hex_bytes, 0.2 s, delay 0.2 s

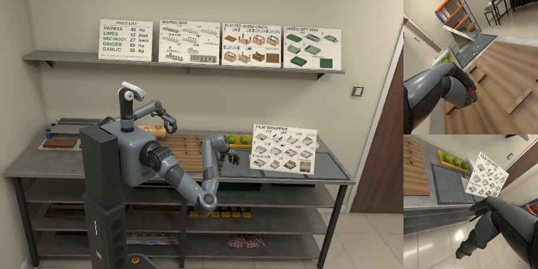R 191 930 1556, 0 100 0, 68 0 73, 96, tips 16 -10 123, 29 103 124, 6 104 125, -18 104 121. L -166 982 2058, 6 100 -1, -99 6 12, 8, tips 17 -33 123, 24 -56 125, 6 -59 125, -14 -43 56. Base. Camera 1131, 2 43 90, 100 -6 0

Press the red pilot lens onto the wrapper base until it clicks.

8008008008008008000168008008008008008008008008008008008007558C47EB800800800FFF8007FF80D80080180D80080180C800800800800800800
